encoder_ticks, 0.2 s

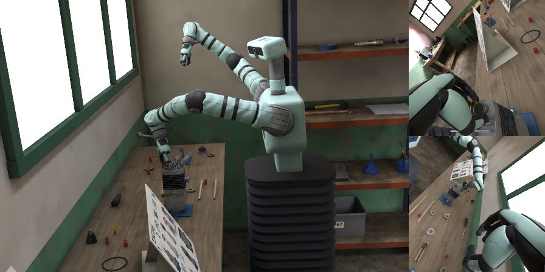R joints 112 84 -71 51 -105 140 65, 441 -439 550, 9 -2 -100, 34 94 1, 12, tips 14 22 91, 14 57 92, 6 36 63. L joints 111 29 -116 68 -105 125 -56, 501 151 223, 0 0 -100, 51 -86 0, 0, tips 16 -31 89, 15 -50 91, 5 -37 58. Torso joints 328. Base. Camera 191 1995 886, 7 -96 -28, -100 -5 -7
3326,3006,1241,2628,852,3639,2787,12,14,22,91,14,57,92,6,36,63,3307,2376,729,2819,853,3476,1411,0,16,-31,89,15,-50,91,5,-37,58,328,0,0,2048

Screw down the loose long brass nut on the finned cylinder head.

3326,3006,1243,2631,853,3638,2791,12,15,21,90,14,57,92,6,36,62,3345,2425,729,2990,780,3335,1332,0,17,-40,85,17,-41,86,5,-37,56,328,0,0,2048
